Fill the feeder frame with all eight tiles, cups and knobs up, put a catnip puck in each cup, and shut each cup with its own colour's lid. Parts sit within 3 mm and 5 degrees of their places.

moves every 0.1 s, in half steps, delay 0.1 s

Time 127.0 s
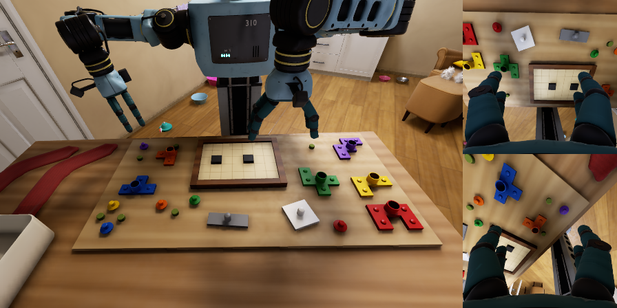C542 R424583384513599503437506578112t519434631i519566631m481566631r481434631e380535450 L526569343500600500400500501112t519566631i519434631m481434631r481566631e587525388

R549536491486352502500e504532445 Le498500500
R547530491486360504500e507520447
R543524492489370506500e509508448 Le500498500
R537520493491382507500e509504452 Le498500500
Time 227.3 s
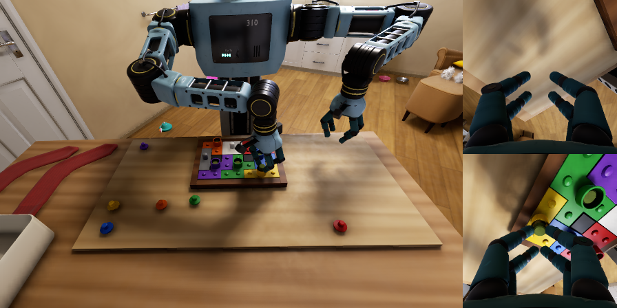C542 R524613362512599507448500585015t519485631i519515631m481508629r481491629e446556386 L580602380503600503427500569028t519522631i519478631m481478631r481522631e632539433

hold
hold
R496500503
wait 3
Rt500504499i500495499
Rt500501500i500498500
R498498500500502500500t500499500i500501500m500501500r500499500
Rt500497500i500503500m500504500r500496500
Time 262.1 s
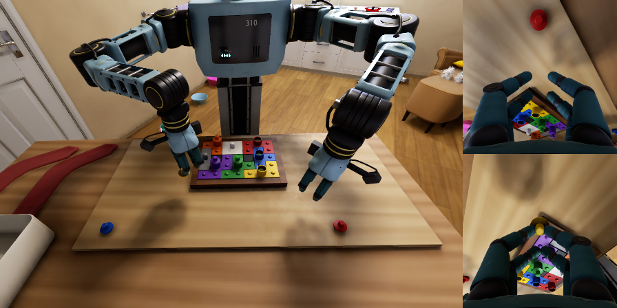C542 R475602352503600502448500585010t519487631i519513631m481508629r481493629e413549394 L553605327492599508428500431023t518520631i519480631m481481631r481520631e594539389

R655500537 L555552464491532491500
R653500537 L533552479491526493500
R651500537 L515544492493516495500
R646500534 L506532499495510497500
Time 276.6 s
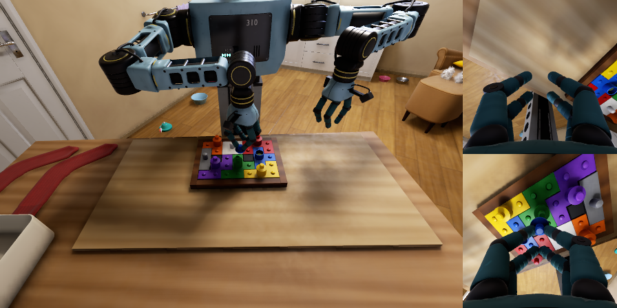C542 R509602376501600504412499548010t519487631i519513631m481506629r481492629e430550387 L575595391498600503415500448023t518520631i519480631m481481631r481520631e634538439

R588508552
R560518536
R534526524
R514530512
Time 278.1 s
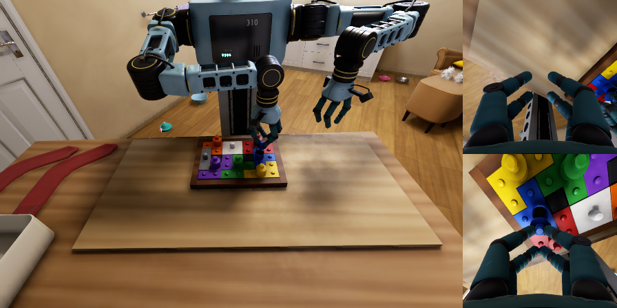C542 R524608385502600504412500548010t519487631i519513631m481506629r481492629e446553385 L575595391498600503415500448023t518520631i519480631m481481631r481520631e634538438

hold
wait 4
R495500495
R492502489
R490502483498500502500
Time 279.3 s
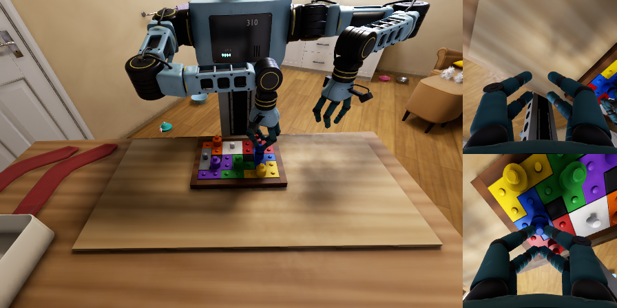C542 R523609382501600503412499548010t519487631i519513631m481506629r481492629e445553385 L574595391498600503415500448023t518520631i519480631m481481631r481520631e634538438

R498512500
R498514500
R498514502
hold
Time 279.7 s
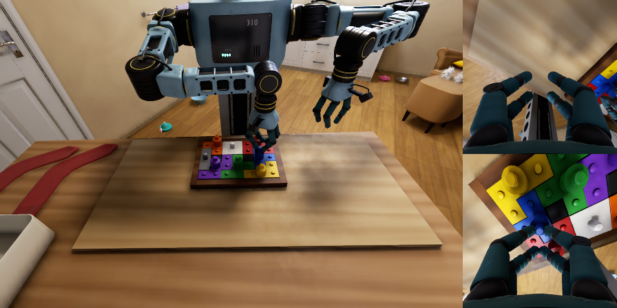C542 R522611381501600503412499548010t519487631i519513631m481506629r481492629e445554385 L575595391498600503415500448023t518520631i519480631m481481631r481520631e634538438

hold
R498500502
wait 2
Rt500502500i500497499m500499500r500501500
Rt500499500i500499500m500501500r500501500
Rt500498500i500502500m500502500r500498500
R498500502500498498500t500496500i500504500m500504500r500495500
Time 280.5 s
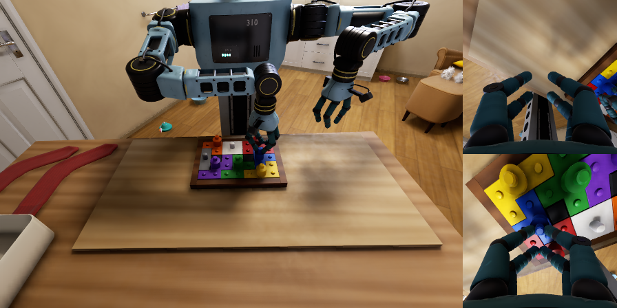C542 R522612381501600503412499548012t519485631i519514631m481507629r481491629e445555385 L574595391498600503415500448023t518520631i519480631m481481631r481520631e634538438

Rt500494500i500506500m500510501r500492501
R498496502t500496500m500510501r500492501
R498480502500500500500m500508501r500494501
R494462501500502500500i500501500m500505501r500496501
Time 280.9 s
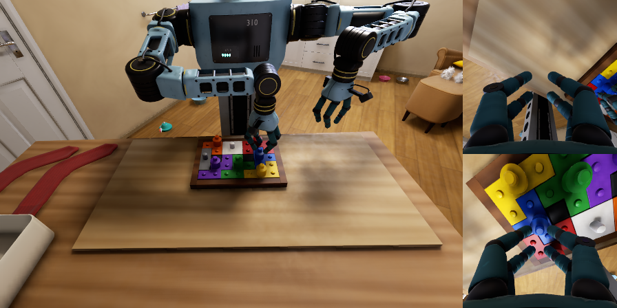C542 R522611381502600503412500547023t519481631i519519631m481516630r481483630e445554385 L574595391498600503415500448023t518520631i519480631m481481631r481520631e634538438

R478454501
R452454501
R414460504r500499500
R379464503m500501500
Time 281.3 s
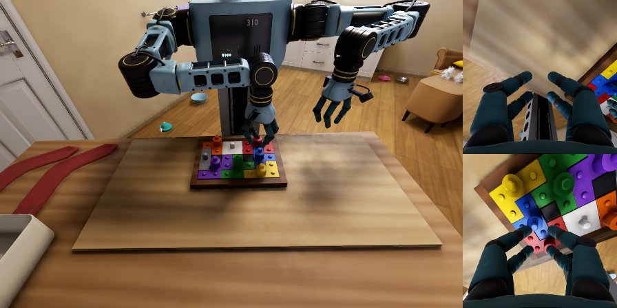C542 R516604381502600503412501548023t519481631i519520631m481519631r481481631e438551385 L575595391498600503415500448023t518520631i519480631m481481631r481520631e634538438

R355468504
R347470503
R345472506
R345472506
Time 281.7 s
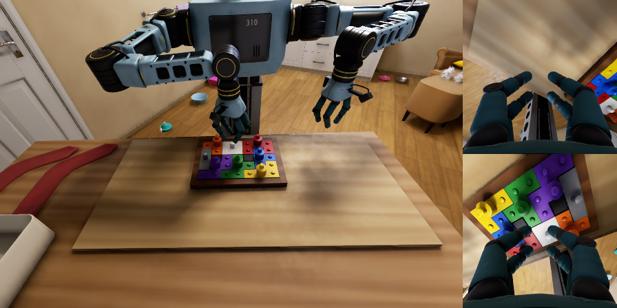C542 R492599381503600502412501548023t519481631i519520631m481519631r481481631e415548393 L574595391498600503415500448023t518520631i519480631m481481631r481520631e634538438

R349472505
R355474504
R369476504
R387480504
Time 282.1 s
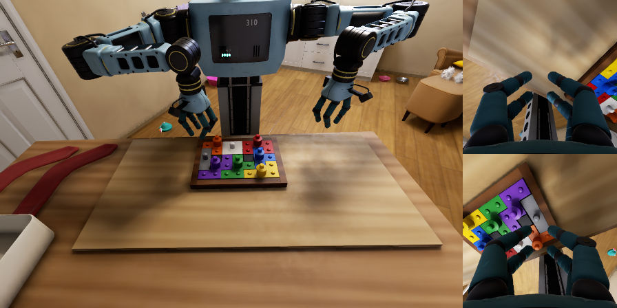C542 R468594382503600503412501548023t519481631i519520631m481519631r481481631e396545409 L574595391498600503415500448023t518520631i519480631m481481631r481520631e634538438

R412484504
R434490503
R458498502
R476502501
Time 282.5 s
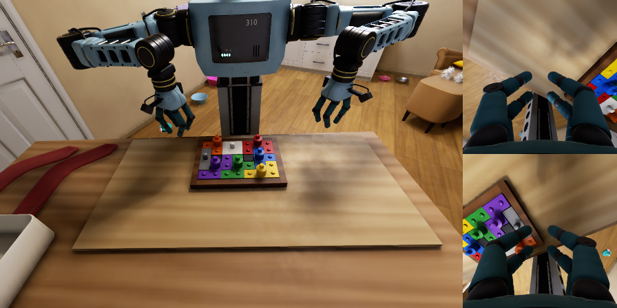C542 R455592382502600503412501548023t519481631i519520631m481519631r481481631e388544419 L574595391498600503415500448023t518520631i519480631m481481631r481520631e634538438

R488504502
hold
hold
hold
hold
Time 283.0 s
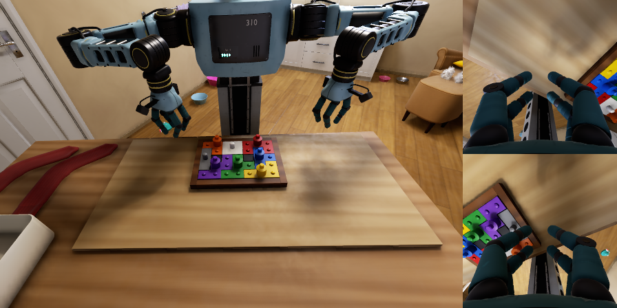C542 R454593382502600503412500548023t519481631i519520631m481519631r481481631e388544420 L574595391498600503415500448023t518520631i519480631m481481631r481520631e634538438

hold
R500500502
R502500502
hold
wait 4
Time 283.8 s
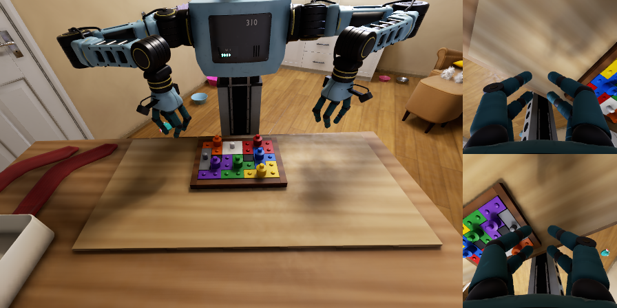C542 R454593382502600503412500548023t519481631i519520631m481519631r481481631e388544420 L574595391498600503415500448023t518520631i519480631m481481631r481520631e634538438

hold
hold
hold
hold
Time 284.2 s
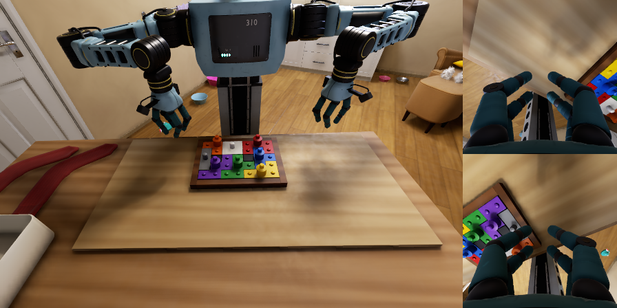C542 R454593382502600503412500548023t519481631i519520631m481519631r481481631e388544420 L574595391498600503415500448023t518520631i519480631m481481631r481520631e634538438

hold
hold
hold
hold
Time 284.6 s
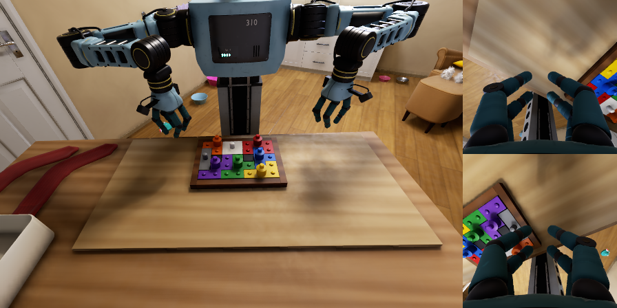C542 R454593382502600503412500548023t519481631i519520631m481519631r481481631e388544420 L574595391498600503415500448023t518520631i519480631m481481631r481520631e634538438

done
